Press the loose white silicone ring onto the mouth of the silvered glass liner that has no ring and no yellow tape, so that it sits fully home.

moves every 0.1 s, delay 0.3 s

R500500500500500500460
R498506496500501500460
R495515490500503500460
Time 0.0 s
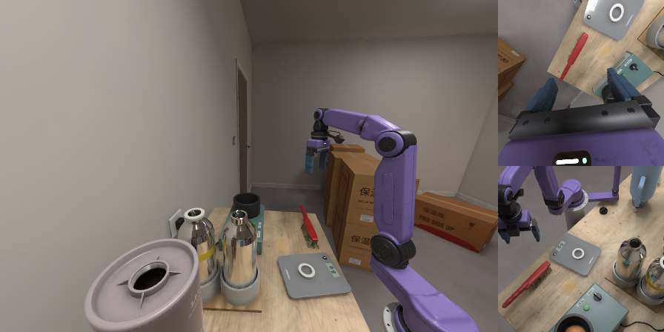C516 R573556420500600500421500439094e597518360

R491526482500505500460
R488535475500507500474
R486540471500508500500
R485541471500508500500
R485541471500508500500
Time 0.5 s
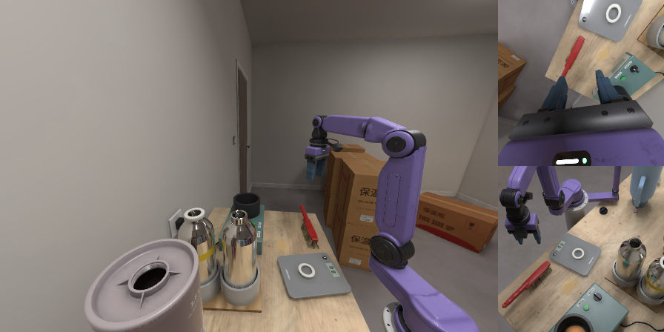C516 R570563415500600500418500442054e598517355

R486541470500508500500
R486541470500508501500
R486541471499508501500
R486541471499508500500
R485541470500508500500
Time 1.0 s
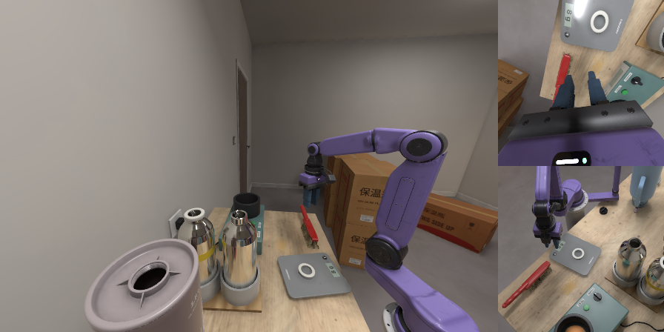C516 R562586399501600501410501456029e600517344

R486542471500508500500
R486542472500508500500
R488538475500508500500
R490532480500507501500
R493525486499505501500
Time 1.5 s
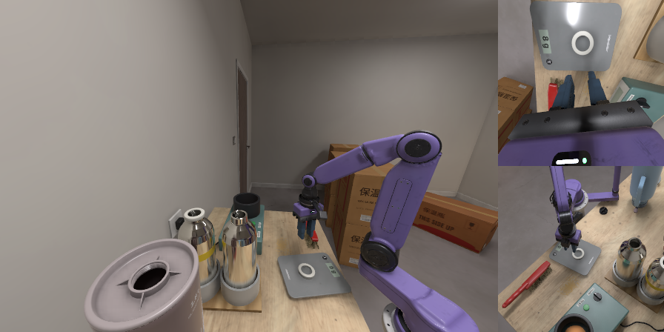C516 R554609383500600500405500470029e595517342

R496517491499503500500
R498509496500502500500
R499504499
hold
hold
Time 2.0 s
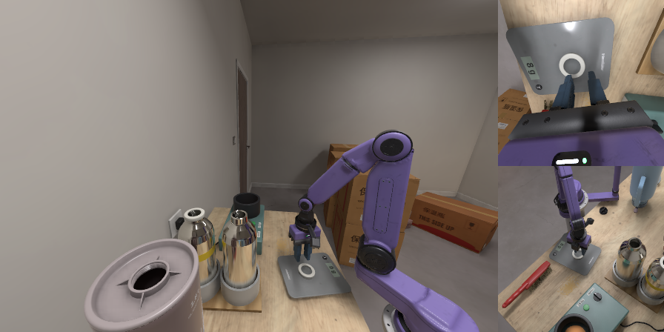C516 R549626373501600500402500482029e584517347

R500501500e503500504
R499508497e500501511
R499515494e494503516
R500519494e489505515
R500519497e485506514
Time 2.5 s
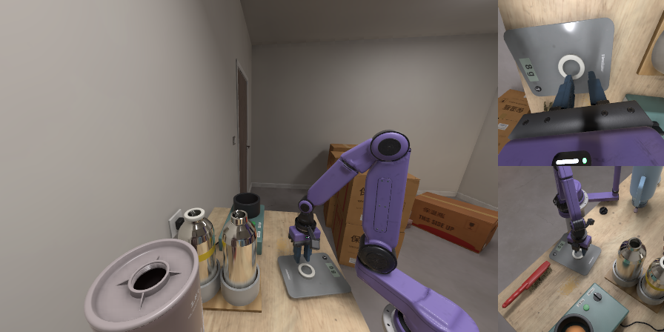C516 R549627373500600500402500482029e583517348

R500516499e487505511
R500512500
R500508500
R500505500
R500502500
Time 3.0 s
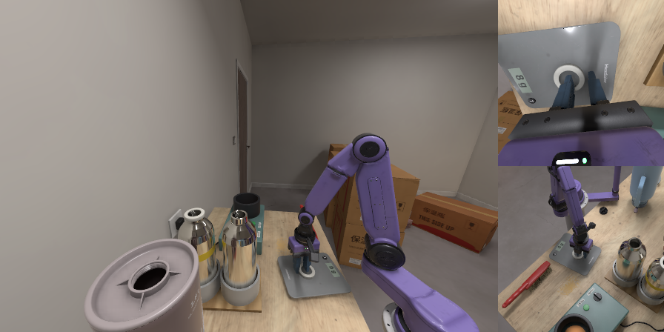C516 R549637371500600500402500482029e577520356

hold
R500500500500500500472
hold
hold
hold
hold
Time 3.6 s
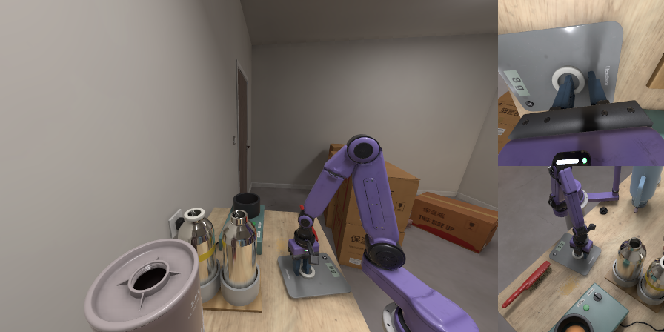C516 R549639371500600500402500482029e574521357

hold
R500492500e513498497
R500482500e524495493
R498472499e532493489
R496463499
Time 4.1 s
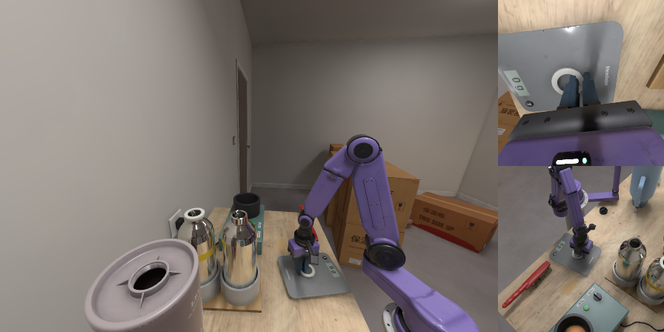C516 R549639371500600500402500482013e574521357

R493456499
R491453498
R488452497
R485453497
R483454496
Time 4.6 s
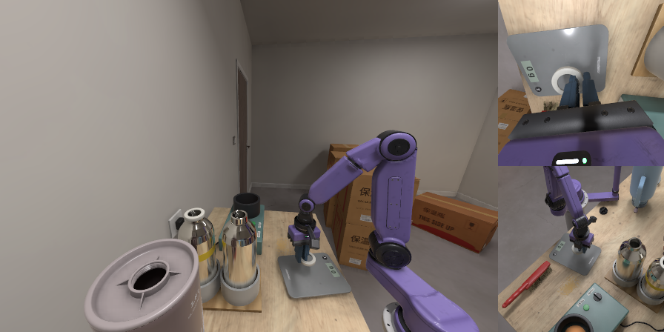C516 R548624370500600500402500482012e591517351

R481454496
R478455496
R476457495
R473458494
R471460494
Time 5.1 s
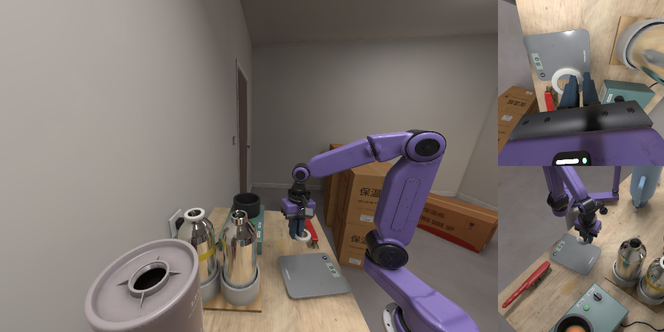C516 R539595368500600500402500482013e599517346

R469462494
R466464493
R462467492
R461471492
R463479493
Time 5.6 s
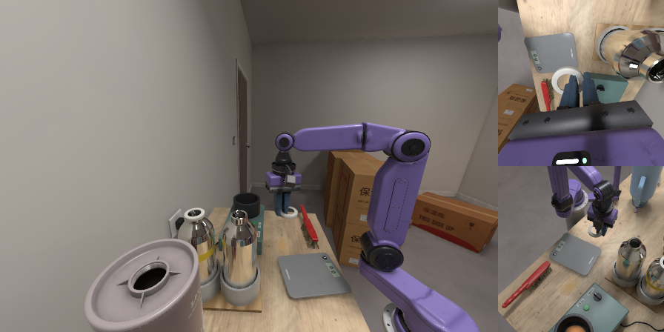C516 R524572365500600500402500482013e589517346

R467487493
R475494495
R484499497
R492500499
hold
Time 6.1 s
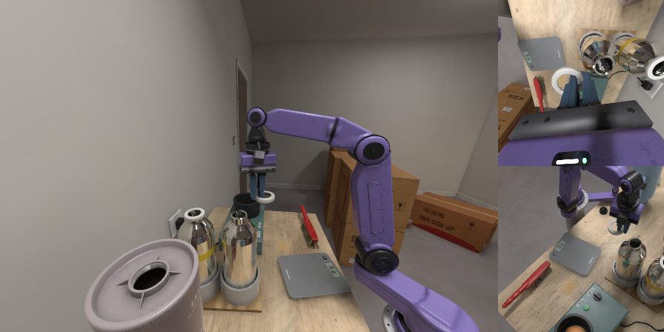C516 R505558361500600500402500482013e568519346

hold
hold
R494506499498500507500
R488513499497500514500
R484518499497500517500
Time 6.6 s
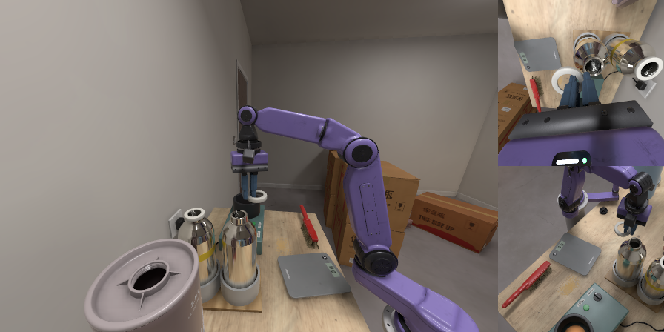C516 R501557361500600500402500482013e564520346

R481519498497500516500
R483515499497500513500
R487510499498500509500
R490505499499500505500
R492502498
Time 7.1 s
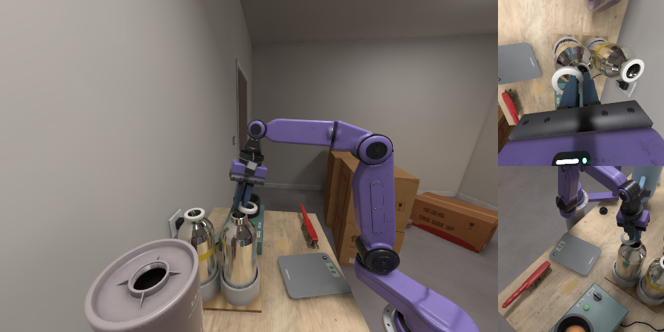C516 R493566360476597495405475483013e572519347

R493501499500500499500
R495502499500500497500
R496504499501500494500
R498505500502500491500
R499506500503500488500
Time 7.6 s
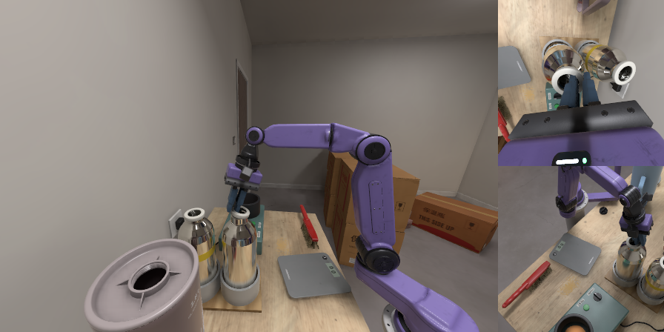C516 R488568359471595494406470483012e571519347

R499506500503500486500
R500504500502500487500
R502502500502500490500
hold
hold
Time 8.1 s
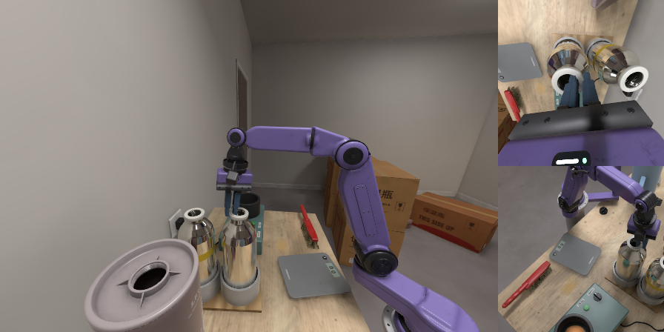C516 R487571359491600497402491482012e559522347

hold
R500500500500500499524
hold
R500500500500500500500
hold
hold
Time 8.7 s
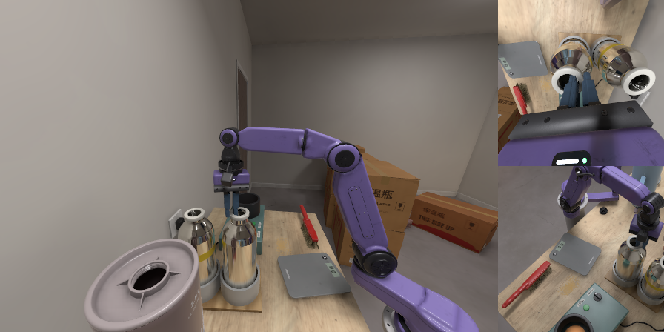C516 R488571359498600499402498482013e554523347

hold
hold
R501496501
R504492501501500499500
R510493502501500498500
R515497503
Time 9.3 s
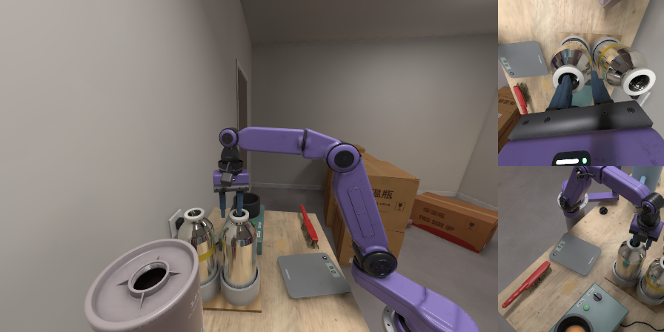C516 R488571359498600499402498482037e554523347

R512502503
R506506501
R502507500
R500505500
R500503500
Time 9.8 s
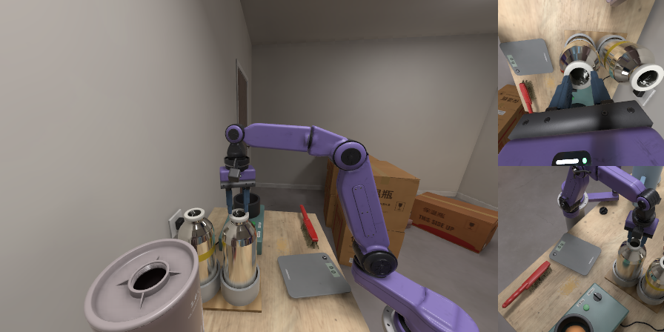C516 R493569360500600500402500482037e558522347

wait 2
R500504500
R500507500
R500509500
R500511500
R500512500500500499500
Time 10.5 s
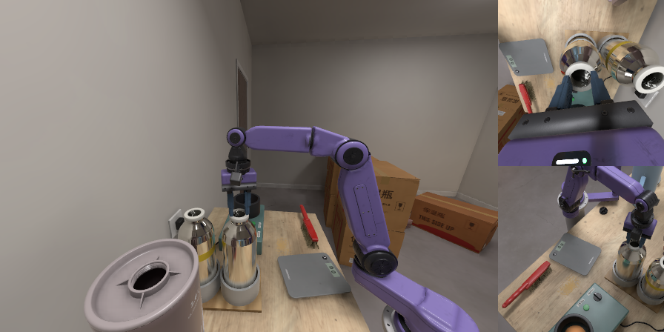C516 R494571360500600500402500482037e559522347

hold
R500512500
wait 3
R500495500
R500488500500500499540
R501481499500500500540
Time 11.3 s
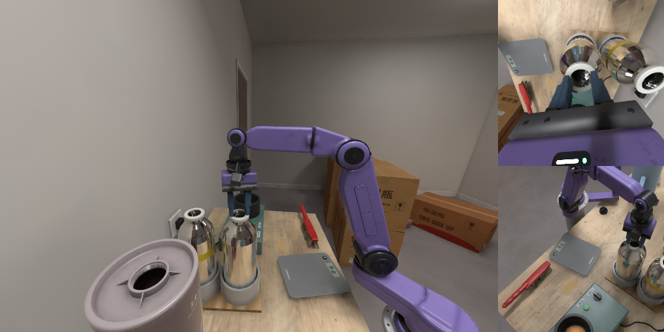C516 R494571361499600500402499482037e560521347

R502476498500500500540
R507473497500500501540
R512474496500500500540
R512481495500500500540
R509489495500500500540
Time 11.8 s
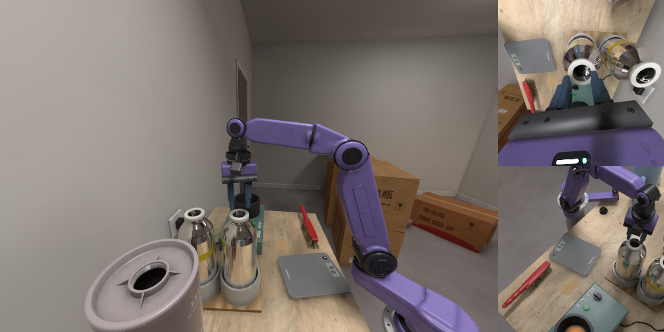C516 R494563360500600500402500482037e558522346

R505495497500500500537
hold
hold
hold
hold
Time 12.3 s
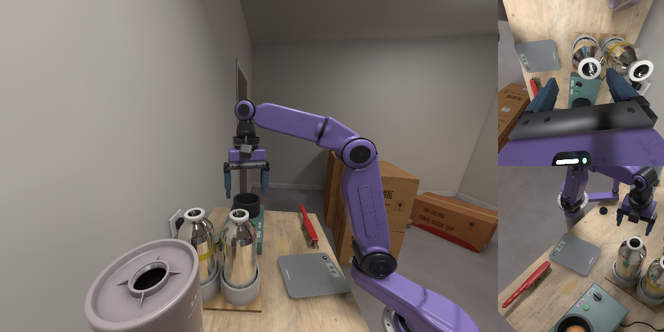C516 R499554358500600500402500482094e562520345

hold
hold
hold
hold
hold
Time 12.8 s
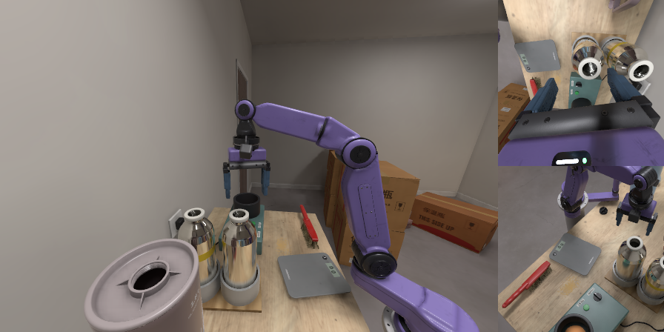C516 R499554358500600500402500482094e561520345

hold
hold
hold
hold
hold
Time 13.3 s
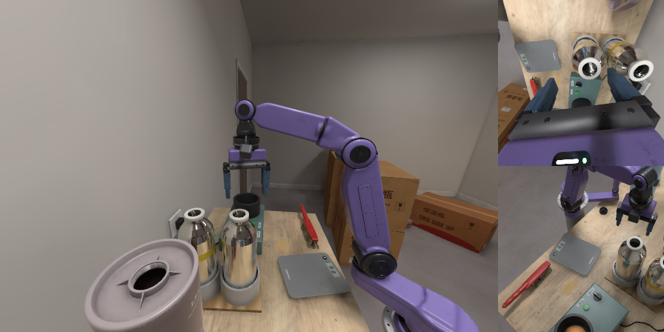C516 R499554358500600500402500482094e561520345

done
